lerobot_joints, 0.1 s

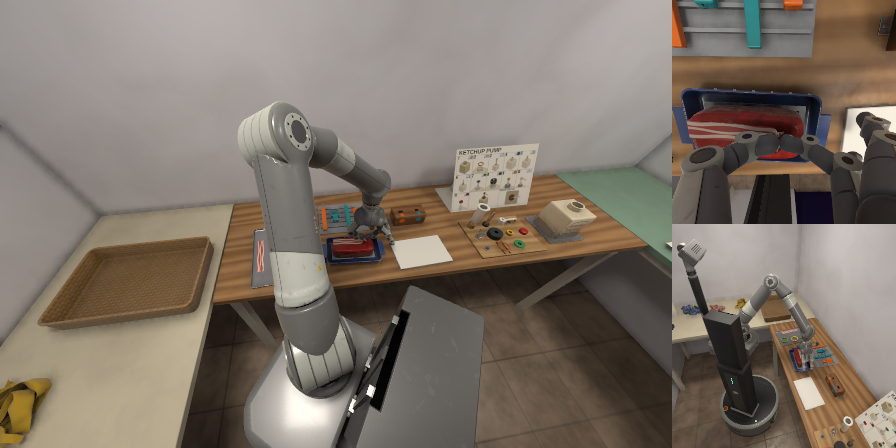R joints 40 38 -50 115 26 54 20, 138 -478 84, 0 0 -100, -85 -53 0, 0, tips 0 -19 158, 30 101 173, 0 4 161, -30 101 173. Torso joints 755. Base. Head -62 48. Camera -23 87 803, 31 -59 -74, -88 -47 0
{"j1.pos": 40.0, "j2.pos": 37.7, "j3.pos": -49.9, "j4.pos": 115.1, "j5.pos": 25.9, "j6.pos": 53.8, "j7.pos": 20.3, "grip.pos": 0, "thumb_x.pos": 0.0, "thumb_y.pos": -18.5, "thumb_z.pos": 157.9, "index_x.pos": 30.3, "index_y.pos": 101.4, "index_z.pos": 173.1, "middle_x.pos": 0.0, "middle_y.pos": 4.3, "middle_z.pos": 160.6, "ring_x.pos": -30.3, "ring_y.pos": 101.4, "ring_z.pos": 173.1, "t1.pos": 755.2, "forward.pos": 0.0, "left.pos": 0.0, "turn_left.pos": 0.0, "pan.pos": -62.1, "tilt.pos": 47.9}

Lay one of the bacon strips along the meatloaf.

{"j1.pos": 39.9, "j2.pos": 37.6, "j3.pos": -49.9, "j4.pos": 115.0, "j5.pos": 25.8, "j6.pos": 53.9, "j7.pos": 20.4, "grip.pos": 15, "thumb_x.pos": 0.0, "thumb_y.pos": -26.0, "thumb_z.pos": 158.3, "index_x.pos": 30.3, "index_y.pos": 117.9, "index_z.pos": 162.2, "middle_x.pos": 0.0, "middle_y.pos": 22.9, "middle_z.pos": 160.4, "ring_x.pos": -30.3, "ring_y.pos": 121.2, "ring_z.pos": 160.4, "t1.pos": 755.2, "forward.pos": 0.0, "left.pos": 0.0, "turn_left.pos": 0.0, "pan.pos": -62.0, "tilt.pos": 47.9}
